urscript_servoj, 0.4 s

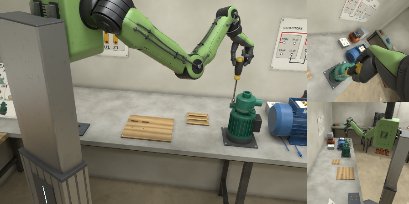R joints 43 25 85 -102 22, 610 -395 384, -12 -5 -99, 80 -60 -7, 33, tips 14 23 124, 24 71 125, 6 71 125, -10 41 62. Torso joints 923. Base. Camera -530 -760 767, 72 52 -46, 60 -80 2
servoj([0.7535, 0.4300, 1.4776, -1.7730, 0.3769])
rq_move(167)
set_thumb([0.014, 0.023, 0.124])
set_index([0.024, 0.071, 0.125])
set_middle([0.006, 0.071, 0.125])
set_ring([-0.010, 0.041, 0.062])
set_torso([0.923])
set_base([0.000, 0.000, 0.0000])

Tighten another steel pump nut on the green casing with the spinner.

servoj([0.6546, 0.4020, 1.6172, -1.6364, -0.3614])
set_thumb([0.015, 0.023, 0.124])
set_index([0.023, 0.071, 0.125])
set_ring([-0.010, 0.040, 0.065])
set_base([0.000, 0.000, 0.0002])
